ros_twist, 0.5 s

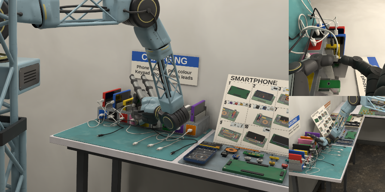R 782 -314 103, 72 69 -3, 7 -3 100, 15, tips 0 -20 157, 30 124 157, 0 18 160, -30 125 156. Camera -939 -542 495, 97 10 -20, 12 -99 5

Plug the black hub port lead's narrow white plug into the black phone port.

twist: {linear: {x: -0.005, y: 0.024, z: -0.002}, angular: {x: -0.01, y: -0.12, z: -0.17}}
gripper: {position: 0.016}
thumb: {thumb_x: 0.000, thumb_y: 0.002, thumb_z: -0.001}
index: {index_x: 0.000, index_y: 0.000, index_z: 0.000}
middle: {middle_x: 0.000, middle_y: 0.000, middle_z: 0.000}
ring: {ring_x: 0.000, ring_y: 0.000, ring_z: 0.000}
